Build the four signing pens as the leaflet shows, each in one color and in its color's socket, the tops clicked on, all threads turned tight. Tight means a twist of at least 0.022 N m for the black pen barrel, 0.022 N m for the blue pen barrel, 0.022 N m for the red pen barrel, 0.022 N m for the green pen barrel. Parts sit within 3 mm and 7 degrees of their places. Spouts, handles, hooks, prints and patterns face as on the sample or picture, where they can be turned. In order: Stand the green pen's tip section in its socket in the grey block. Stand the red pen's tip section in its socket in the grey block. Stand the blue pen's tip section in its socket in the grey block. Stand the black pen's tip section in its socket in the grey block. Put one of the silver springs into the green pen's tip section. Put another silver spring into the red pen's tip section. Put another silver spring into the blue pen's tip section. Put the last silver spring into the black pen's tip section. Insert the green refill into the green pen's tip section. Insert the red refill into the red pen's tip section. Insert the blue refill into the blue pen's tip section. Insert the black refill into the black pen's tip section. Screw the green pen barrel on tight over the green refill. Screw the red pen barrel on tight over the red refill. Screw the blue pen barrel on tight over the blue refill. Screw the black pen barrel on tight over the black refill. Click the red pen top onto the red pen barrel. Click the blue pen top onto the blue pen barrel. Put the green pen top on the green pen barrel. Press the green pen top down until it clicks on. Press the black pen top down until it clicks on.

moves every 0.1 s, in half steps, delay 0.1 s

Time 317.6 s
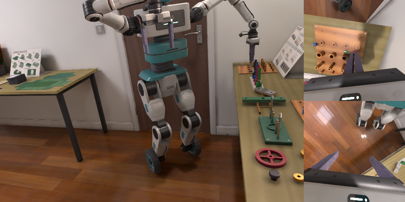C523 R503551527500600500591500541128e429495535 L682618672500600500504500600005e636492681

L483410454
L479422439
L474436424
L471450412e485470483
L470460406e490480481
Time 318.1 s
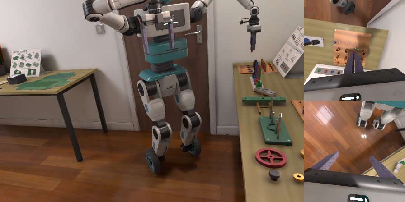C523 R503552527500600500591500541128e429495535 L676594655500600500504500600005e626474678

L468472404e499484474
L465480401e508496478
L467486398e511502473
L467490398e514500457
L467494398e515500450
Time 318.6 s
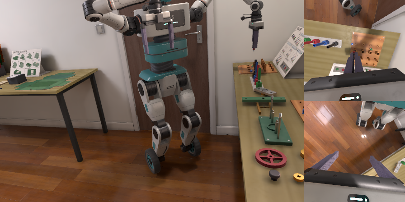C523 R503552527500600500591500541128e429495535 L668587628500600500504500600005e628472669

L467496398e523512457
L467496398e522514455
L469494398e518510444
L469496398e518516442
L467498398e520526445
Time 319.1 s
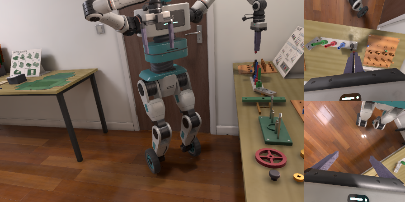C523 R503551527500600500591500541128e429495535 L660586603500600500504500600005e632474657

L467502398e519528439
L467508400e516530434
L472520416e515534438
L480530437e513536451
L489530463e511528470
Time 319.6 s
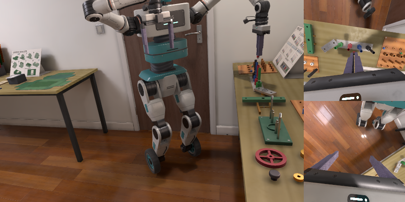C523 R503552527500600500591500541128e429495535 L651589575500600501504499600005e638483636

L497526486e508518486
L500516498
L500510500
hold
L500502500
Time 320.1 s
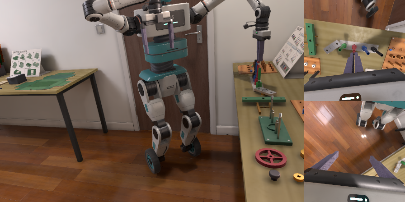C523 R503551527500600500591500541128e429495535 L650594572500600499504501600005e639486634

hold
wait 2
L500502500502504500500
L502502500502510500500
L502502500500512500500
L500502500500514500500
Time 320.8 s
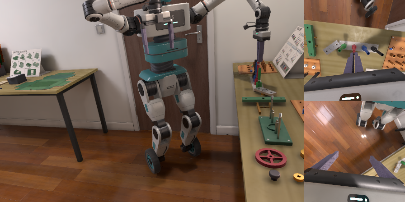C523 R503552527500600500591500541128e429495535 L650595572500600500509500600005e639486634

L500502500500510500500
L500504500500504500500
L500506500
L500506500
L500506500
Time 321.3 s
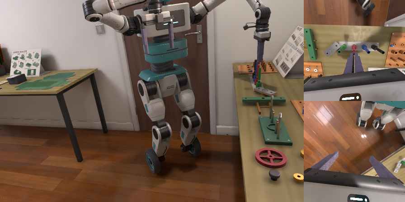C523 R503551527500600500591500541128e429495535 L650596572500600500514500599005e639487634

L500506500
L500504500
L500502500
hold
hold
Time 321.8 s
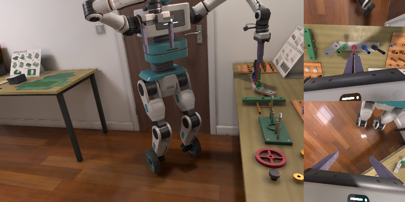C523 R503551527500600500591500541128e429495535 L650597572500600500514500599005e639488633

L500502500
L500506500
L500510500
L500516500
L500524502
L501528504
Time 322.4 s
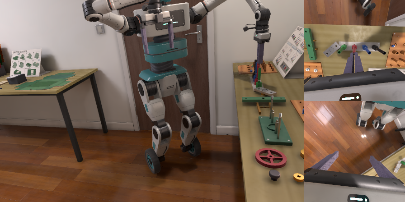C523 R503551527500600500591500541128e429495535 L650597571500600500514500599005e640488633

L501532504
L501532504
L501532506
L501530506
L501522506
L501514506
L501508506
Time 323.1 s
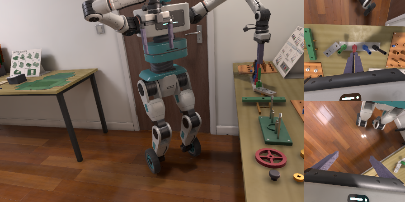C523 R503552527500600500591500541128e429495535 L650598571500600500514500599005e640488633

L501502504
L501502504500492500500
L500502502500484500500
L500502502500488500500
hold
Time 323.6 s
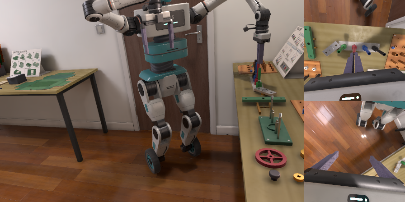C523 R503551527500600500591500541128e429495535 L650598572500600499509501600005e640488633

hold
L500502500502500500514
hold
hold
hold
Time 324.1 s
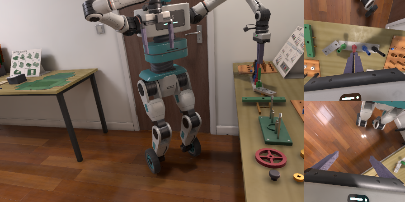C523 R503551527500600500591500541128e429495535 L650598572500600500507500600012e639488633

hold
hold
hold
hold
L500484500
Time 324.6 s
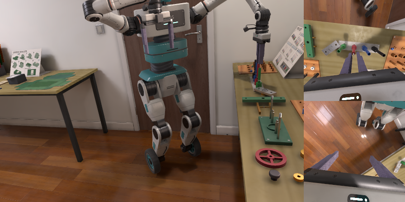C523 R503551527500600500591500541128e429495535 L650598572500600500507500600019e639488633

L501468506
L507456527498502500500
L516458556500506500500
L523478581500508500500
L526502595500508500500e507510594
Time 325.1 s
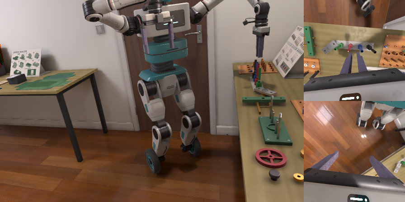C523 R503551527500600500591500541128e429495535 L653589583500600499511501599019e640485648

L527518601502508500500e505518593
L529522602502508500500e500522589
L529528600502508500500e493518583
L526534599502508500500e486506566
L526542597502508500500e482496548
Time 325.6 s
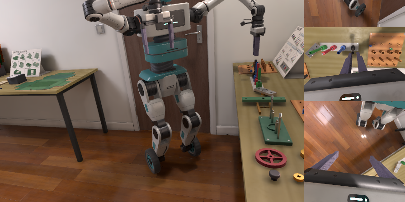C523 R503551527500600500591500541128e429495535 L659594607500600499517501598019e640489668

L525550591502508500500e486496533
L523564579502508500500e497510519
L520576565502508500500e508524509
L512580545502506500500
L507574525502506500500
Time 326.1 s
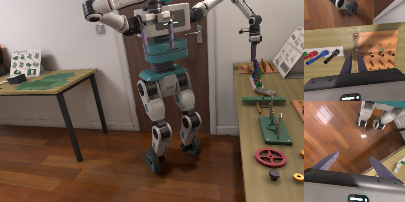C523 R503551527500600500591500541128e429495535 L665611629499600500525501597019e638492677

L504552509
L501532504
L500514500500500498500
hold
hold
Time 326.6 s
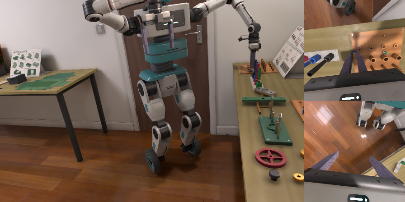C523 R503551527500600500591500541128e429495535 L666622631500600500527500596019e641500677

hold
hold
L500508500
L500516500
L500520500
L500518500
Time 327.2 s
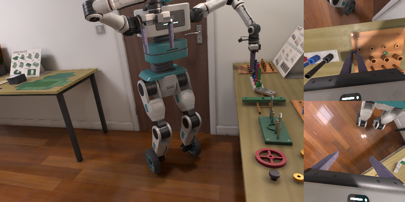C523 R503551527500600500591500541128e429495535 L665624631500600500527500596019e642502677

L500510500
hold
hold
L500500500500500500482
hold
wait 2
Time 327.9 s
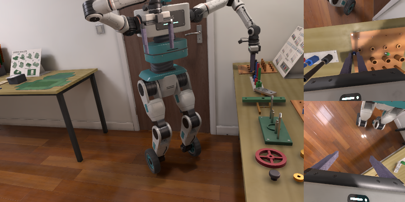C523 R503551527500600500591500541128e429495535 L666626631500600500527500596010e642503677

hold
hold
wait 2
L500484500
L500464498
L498434488
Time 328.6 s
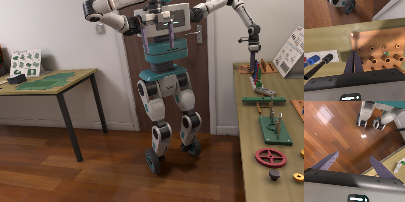C523 R503551527500600500591500541128e429495535 L666623631500600500527500596005e642502677

L494414477
L489406461
L484410446e487464494
L481420430e497480484
L480432422e506496477
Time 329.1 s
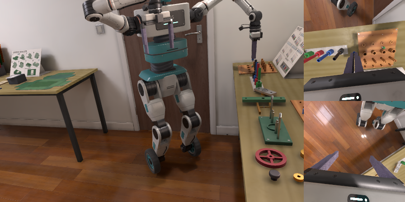C523 R503551527500600500591500541128e429495535 L662598618500600500527500596005e637489676

L478440415e512504467
L477446409e516502454
L476456405e513492437
L479470406e508484423
L480506424
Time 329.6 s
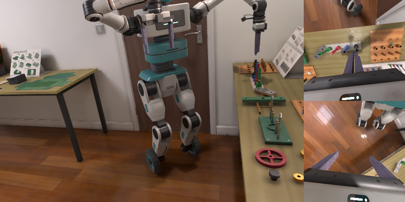C523 R503551527500600500591500541128e430495535 L657586597500600501527499596005e640488665

L486540448
L495544474
L501530492
L502516498
L500510500
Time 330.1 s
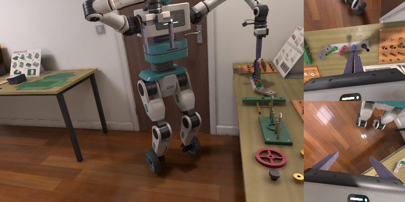C523 R503551527500600500591500541128e429495535 L654594587500600500527500596005e642489651

hold
L500504500
hold
hold
hold
L500500500500502500500
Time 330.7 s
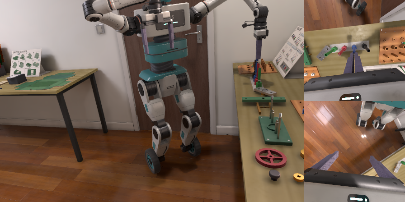C523 R503551527500600500591500541128e429495535 L654594587500600500527500596005e642489651

L502500500500506500500
L502500500500508500500
L500502500500510500500
L500502500500508500500
L500502500
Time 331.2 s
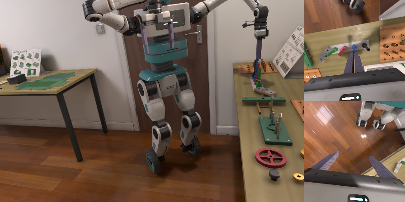C523 R503551527500600500591500541128e429495535 L655595587500600500534500594005e643490651

L500504500
L498506500
L500506500
L500506500
L500506498
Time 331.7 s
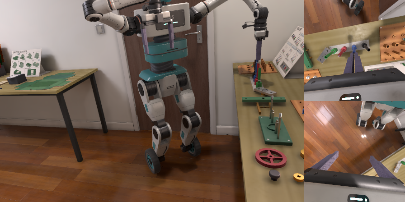C523 R503551527500600500591500541128e429495535 L655596587500600500534500594005e643490651

hold
L500500500
hold
hold
L500502500
L498506500
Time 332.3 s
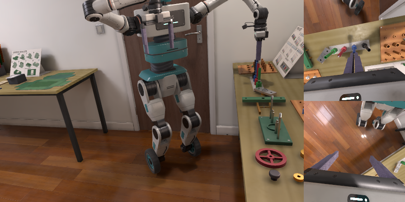C523 R503551527500600500591500541128e429495535 L654597587500600500534500594005e643490650

L498510500
L498516502
L500522502
L501528504
L501528504
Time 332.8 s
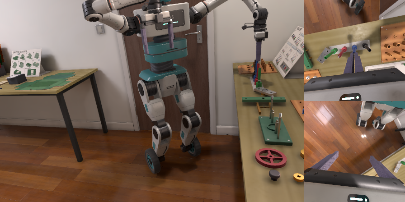C523 R503551527500600500591500541128e429495535 L654597586500600499534501594005e643491650

L499530504
hold
hold
L499522506
L499512506
L499506506
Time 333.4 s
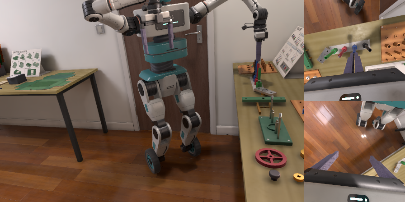C523 R503552527500600500591500541128e429495535 L654597586501600499534500594005e643491650

L501502504
L501500504502492502500
L500500502502484500500
L498500500500488500500
hold
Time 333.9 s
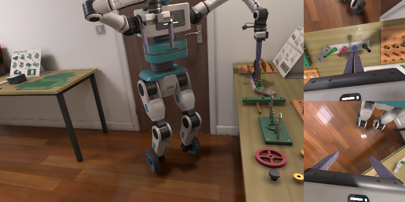C523 R503551527500600500591500541128e429495535 L654597587500600500527500596005e643490650

L500500502
hold
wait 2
L500500500500500500514
hold
hold
